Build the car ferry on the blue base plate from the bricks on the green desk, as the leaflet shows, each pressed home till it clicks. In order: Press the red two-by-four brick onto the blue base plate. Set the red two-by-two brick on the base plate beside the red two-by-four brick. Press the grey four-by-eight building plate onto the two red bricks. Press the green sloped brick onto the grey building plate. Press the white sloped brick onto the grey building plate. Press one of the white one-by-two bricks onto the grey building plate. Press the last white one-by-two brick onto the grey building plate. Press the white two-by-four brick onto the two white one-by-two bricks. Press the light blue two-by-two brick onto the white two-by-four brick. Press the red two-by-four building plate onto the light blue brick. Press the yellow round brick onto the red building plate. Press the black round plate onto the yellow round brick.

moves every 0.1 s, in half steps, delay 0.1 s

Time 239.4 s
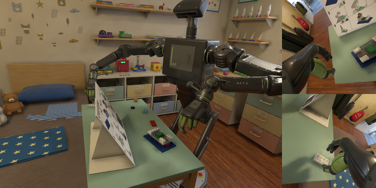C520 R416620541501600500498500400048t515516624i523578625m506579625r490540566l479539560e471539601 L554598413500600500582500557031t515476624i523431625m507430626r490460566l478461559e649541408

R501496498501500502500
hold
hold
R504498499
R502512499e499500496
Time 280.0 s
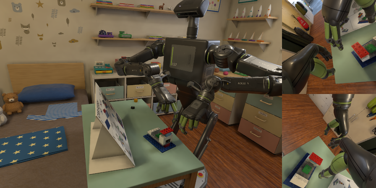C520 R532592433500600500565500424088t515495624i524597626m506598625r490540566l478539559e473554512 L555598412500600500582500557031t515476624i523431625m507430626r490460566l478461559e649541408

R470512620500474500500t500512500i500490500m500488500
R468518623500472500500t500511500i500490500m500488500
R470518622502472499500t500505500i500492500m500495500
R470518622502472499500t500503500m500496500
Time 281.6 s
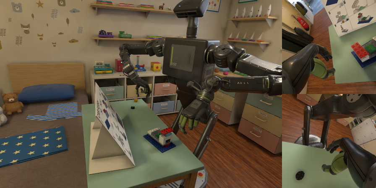C520 R506608536500600499600500495048t515516624i523578626m506578625r490540566l478539559e472536603 L555598412500600500582500557031t515476624i523431625m507430626r490460566l478461559e650541408

R469524618501474502500
R470526614500474500500
R473528602502476499500
R478532580502480499500e520486517
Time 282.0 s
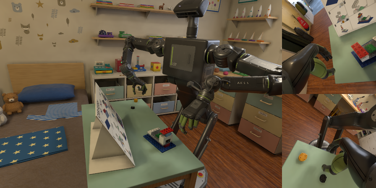C520 R499614562500600499599500515048t515516624i523578626m506578625r490540566l478539559e481522614 L555598413500600500582500557031t515476624i523431625m507430626r490460566l478461559e649541408

R485534555500486500500e508500506
R492522528
R499506509502498501500
hold
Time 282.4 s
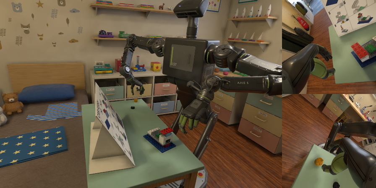C520 R496620575500600499597500525048t515516624i523578626m506578625r490540566l478539559e484520616 L555598413500600500582500557031t515476624i523431625m507430626r490460566l478461559e649541408

hold
hold
R499498498
R499498496
R498498494
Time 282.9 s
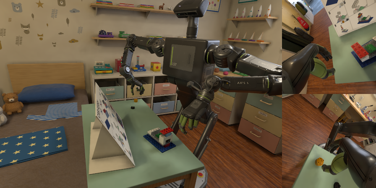C520 R496620575500600500597500525048t515516624i523578626m506578625r490540566l478539559e484520615 L555598413500600500582500557031t515476624i523431625m507430626r490460566l478461559e649541408

hold
hold
hold
R494528502
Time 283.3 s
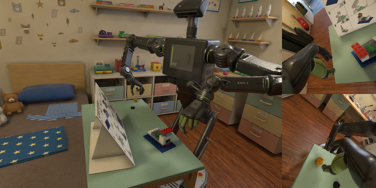C520 R495620574500600500597500525048t515516624i523578626m506578625r490540566l478539559e483521615 L555598413500600500582500557031t515476624i523431625m507430626r490460566l478461559e649541408

R489554504
R492554502
R498540501t500503500i500499500
R500528500t500502500i500498500m500498500
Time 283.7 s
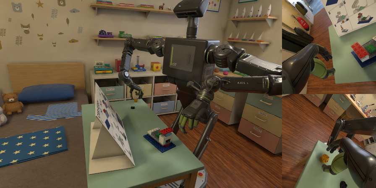C520 R494630575500600500597500525048t515516624i523578626m506578625r490540566l478539559e480526612 L555598413500600500582500557031t515476624i523431625m507430626r490460566l478461559e649541408

R502518499t500501500
R502508499
hold
hold
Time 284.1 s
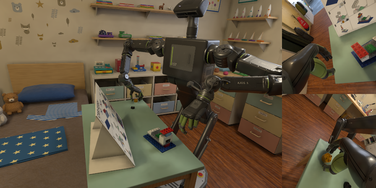C520 R494634575500600500597500525044t515517624i523576626m506576625r490540566l478539559e478529611 L555598413500600500582500557031t515476624i523431625m507430626r490460566l478461559e649541408

Rt500505500i500494500m500496500
hold
Rt500505500i500494500m500496500
Rt500504500i500494500m500496501
Rt500504500i500494500m500496501
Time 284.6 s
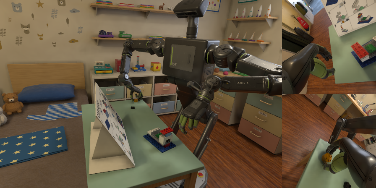C520 R494634575500600500597500525034t515522625i523570626m506572625r490540566l478539559e478529611 L555598413500600500582500557031t515476624i523431625m507430626r490460566l478461559e649541408

Rt500504500i500494500m500495500
Rt500500499i500499500m500494500
Rm500494499
Rt500502499i500497499m500499499
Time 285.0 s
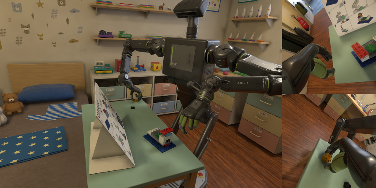C520 R494633575500600500597500525028t515523624i524566626m506566626r490540566l478539559e478529611 L555598413500600500582500557031t515476624i523431625m507430626r490460566l478461559e649541408

Rt501515498i499491498m500496498r500500498l501500499
Rt502523495i499488497m500493497r500500497l501500497
Rt502523494m500491497r500500497
R500496500i498487496m500490496r500500497l501500497
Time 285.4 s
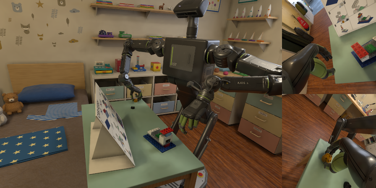C520 R494633575500600500597500525025t515525624i524565626m506565625r490540565l479539558e478529611 L555598413500600500582500557031t515476624i523431625m507430626r490460566l478461559e649541408

R500488500r500500497
R500474500r500500497l500500498
R500456500r500500497l500500498
R502446499
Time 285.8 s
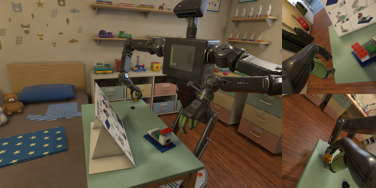C520 R494630575500600500597500525024t515526624i524564626m506565625r490540560l479539554e480525613 L555598413500600500582500557031t515476624i523431625m507430626r490460566l478461559e649541408

R502462499r500501497l500501498
Rt503523493i498486496
Rt503525492i498486495m499489496
Rr499501499l500501499
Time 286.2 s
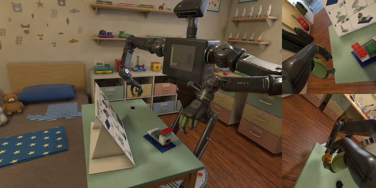C520 R494623575500600500597500525024t515526624i524564626m506565625r490541558l479540552e482522614 L555598413500600500582500557031t515476624i523431625m507430626r490460566l478461559e649541408

Ri497486495
hold
Rr500502499l500501499
hold
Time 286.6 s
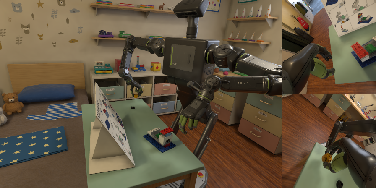C520 R494624575500600500597500525024t515526624i524564626m505565625r490542556l478541551e482522614 L555598413500600500582500557031t515476624i523431625m507430626r490460566l478461559e649541408

hold
R512486463500510500500
R523472426500520500500
R532470400500524500500
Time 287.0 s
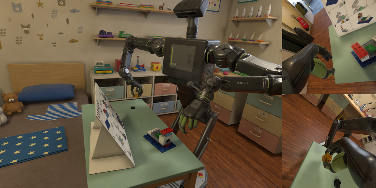C520 R495622569500600500598500520024t515526624i524564626m505565625r490543556l478542551e481523614 L555598413500600500582500557031t515476624i523431625m507430626r490460566l478461559e649541408

R534476391500528500500t504526491i498485495m500489496
R535478387500530500500
R536480386500530500500t504529490i497484494m500487495
R536480386500530500500t504530489i497483494
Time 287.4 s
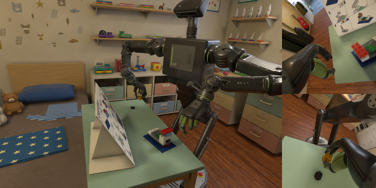C520 R503617546500600501600500499024t515526624i525564626m506565625r490543556l478542551e475532608 L555598413500600500582500557031t515476624i523431625m507430626r490460566l478461559e649541408

R535480387500530500500i497483494
R535482387500530500500e463550426
R535482389500528500500
R535482389500528500500
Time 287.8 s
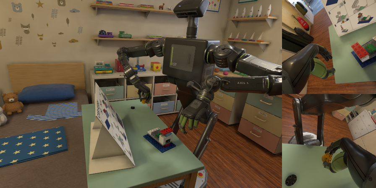C520 R510613521500600501597501478023t515526624i525564626m506565625r490543556l478542551e467544593 L555598412500600500582500557031t515476624i523431625m507430626r490460566l478461559e649541408

R536482386500530500500
R535480389498530501500
R535480389498530501500
R535482389500530500500e495528393
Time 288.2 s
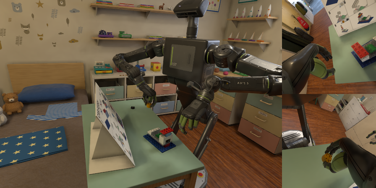C520 R518609496500600501590501457023t515526624i525564626m506565625r490543556l478542551e462554572 L555598412500600500582500557031t515476624i523431625m507430626r490460566l478461559e649541408

R535482387500530500500
R535482389498530501500
R533482390498530501500
R535482389498530501500
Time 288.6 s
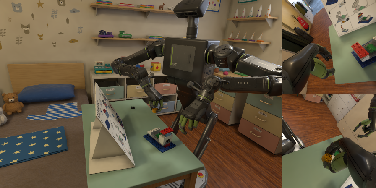C520 R526605471501600502579501438023t515526624i525564626m506565625r490543556l478542551e462560548 L555598412500600500582500557031t515476624i523431625m507430626r490460566l478461559e649541408

R533482390498530501500
R534484391498530501500
R532488394498530501500
R526496408498526501500
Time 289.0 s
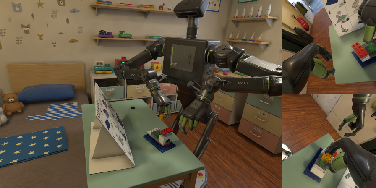C520 R534602443501600502561500421023t515526624i525564626m506565625r490543556l478542551e472563520 L555598412500600500582500557031t515476624i523431625m507430626r490460566l478461559e649541408

R520506427498520501500
R509518460498512501500
R501526491
R497518505
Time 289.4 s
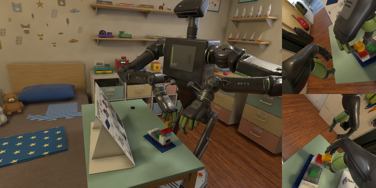C520 R537604433502600501553500415023t515526624i525564626m506565625r490543556l478542551e478564512 L555598412500600500582500557031t515476624i523431625m507430626r490460566l478461559e649541408

hold
hold
hold
hold
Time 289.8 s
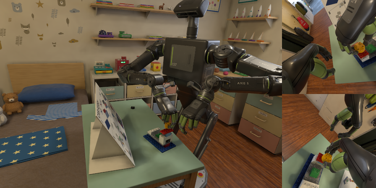C520 R537606433501600501553500415023t515526624i525564626m506565625r490543556l478542551e478565513 L555598412500600500582500557031t515476624i523431625m507430626r490460566l478461559e649541408

hold
R499498504i496482493
R497498505
hold
hold
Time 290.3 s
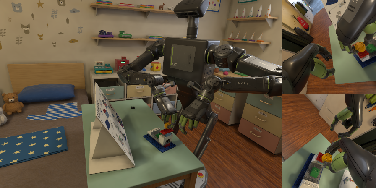C520 R537606433501600501553500415024t515526624i523564626m506565625r490543556l478542551e478565514 L555598412500600500582500557031t515476624i523431625m507430626r490460566l478461559e649541408

hold
R500502500502498499500
R499506498501494498500e500494494
R499506496
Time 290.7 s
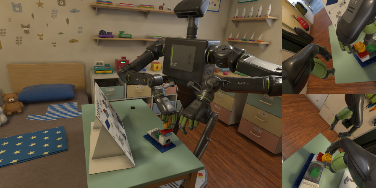C520 R537606433502600502554500416024t515526624i523564626m506565625r490543556l478542551e478565513 L555598412500600500582500557031t515476624i523431625m507430626r490460566l478461559e649541408

R498504499
R500504500
R499504498
R499506498
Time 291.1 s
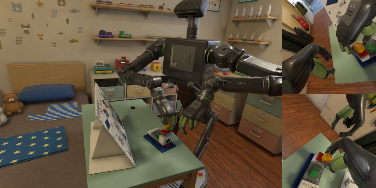C520 R536608432502600502555500417024t515526624i523564626m506565625r490543556l478542551e479565513 L555598412500600500582500557031t515476624i523431625m507430626r490460566l478461559e649541408

R499506498
R500508500
R499514502
R499518504
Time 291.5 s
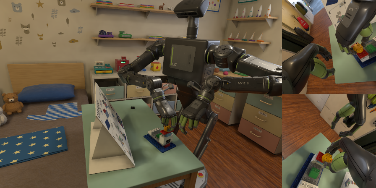C520 R536609431503600501555500417024t515526624i523564625m506564625r490543556l478542551e479566513 L555598412500600500582500557031t515476624i523431625m507430626r490460566l478461559e649541408

R499520504
hold
hold
R499508504
R499500504
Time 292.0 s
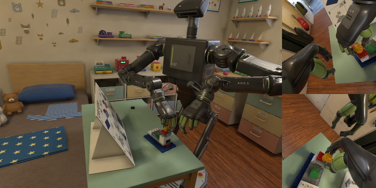C520 R537610431503600501555499417024t515525624i523564625m506564625r490543556l478542551e479566513 L555598412500600500582500557031t515476624i523431625m507430626r490460566l478461559e649541408

R499500504
R499500504
hold
hold
Rt502524493i499487496m500491497
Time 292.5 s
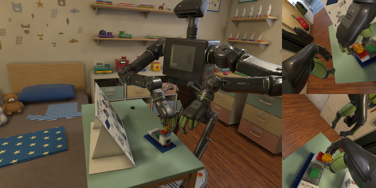C520 R536610431502600501555500417024t515525624i524564626m506565625r490543556l478542551e479566513 L555598412500600500582500557031t515476624i523431625m507430626r490460566l478461559e649541408

Rt501508498i500495499m500497499
Rt500499500i500501500m500501500
Rt500497500i499503500m500503500
Rt500495500i499505500m500505500
Rt500492500i500510500m500509500r500498503l500498504
Rt500495500r500498506l500499503
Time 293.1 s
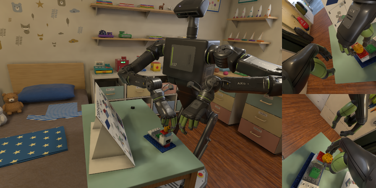C520 R536610432502600502555500417037t515519624i523571626m506571625r490542557l478541552e479566513 L555598412500600500582500557031t515476624i523431625m507430626r490460566l478461559e649541408

Rt500499500i501504500m501504500r500498506l501498505
R501496502t500499500i500503500m501503500r500500502l501500503
R501488502r500500502l500500503
R501478502r500500502l500500502
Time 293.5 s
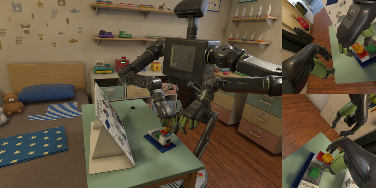C520 R536610432502600502555500417044t515517624i523576626m506576625r490541562l479540556e479566513 L555598412500600500582500557031t515476624i523431625m507430626r490460566l478461559e649541408

R499468502
R499458502r500500502l500500501
R499446502r500500502l500500501
R501444502
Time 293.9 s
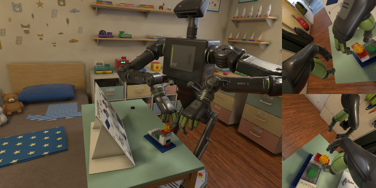C520 R536601432502600501555500417046t515516624i523577626m506577625r490541565l478540558e477562512 L555598412500600500582500557031t515476624i523431625m507430626r490460566l478461559e649541408

R501462502
R501486502l501499501
hold
hold
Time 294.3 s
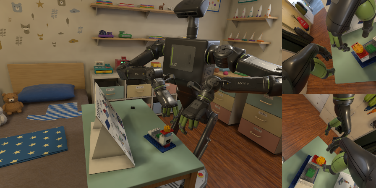C520 R536596431502600502555500417046t515516624i523577626m506577625r490541566l479539559e477560510 L555598412500600500582500557031t515476624i523431625m507430626r490460566l478461559e649541408

hold
Rt500497501i500504501m499496498
Rt500488501i498514501m499480487
Rt500479500i495522499m499472472
Rt500477498i494522497m500474459
Rt500484497i494513497m501488466
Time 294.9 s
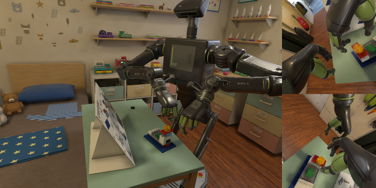C520 R536596431502600502555500417059t515500625i520597626m505551602r490541566l479539560e477560510 L555598412500600500582500557031t515476624i523431625m507430626r490460566l478461559e649541408

Rt500492498m501496484
Rm500499494
Ri500501500m500500496
hold
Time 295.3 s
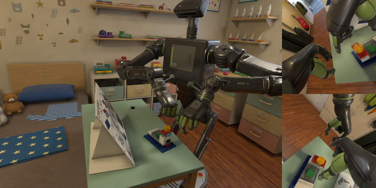C520 R536596431502600502555500417071t515488623i515605624m506543577r490541566l479539560e477560510 L555598412500600500582500557031t515476624i523431625m507430626r490460566l478461559e649541408

R500498506t500506502i500494502
R488500535500492500500t500516501i499488502
R472502571501484502500t500515499i499489501
R458508596498478501500t500510498i500489496
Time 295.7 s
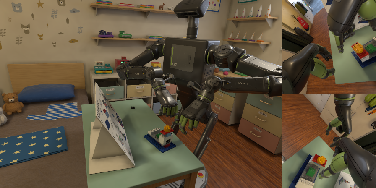C520 R536596434502600502557500418061t515495625i515599626m506544574r490541566l479539560e475560513 L555598412500600500582500557031t515476624i523431625m507430626r490460566l478461559e649541408

R454516610500474500500t500507493i500490490
R453524615500472500500t501511486i501487483e457496605
R455526614500474500500t501509485i501489486
R455526614500474500500t500506494i500499500
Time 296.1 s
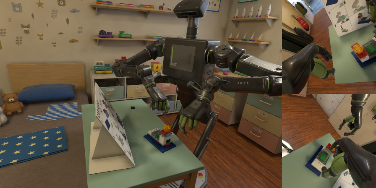C520 R525601459501600501573500431033t516513613i515579611m506544574r490541566l479539560e464560539 L555598412500600500582500557031t515476624i523431625m507430626r490460566l478461559e649541408

R453528615502472499500t500509497i501493498m500500498r500500499l500500499
R453526613502472499500t500502499i500500499m500500501r500499500l500501500
R451528615500472500500t500507498i501492496m500500499r500500499l500500499
R453528615500474500500t500498498i500502499m500500501r500500501l500500501
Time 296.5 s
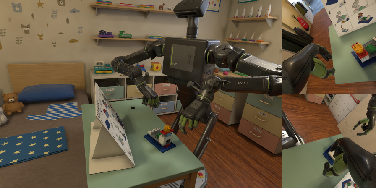C520 R516606481501600501584500445024t516520608i516574609m506544573r490540565l479539559e461558558 L555598412500600500582500557031t515476624i523431625m507430626r490460566l478461559e650541408

R455528614502474499500
R453526613500472500500
R455526612500472500500
R455528612500474500500
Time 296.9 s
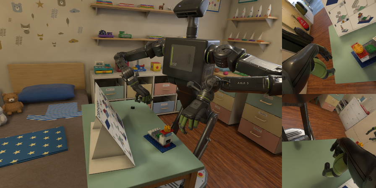C520 R506612505500600500593500463026t516519607i516575608m506544574r490540566l479539560e464551582 L555598412500600500582500557031t515476624i523431625m507430626r490460566l478461559e650541408

R455530612500474500500
R455532608500474500500
R459534598500476500500
R468536579501482502500
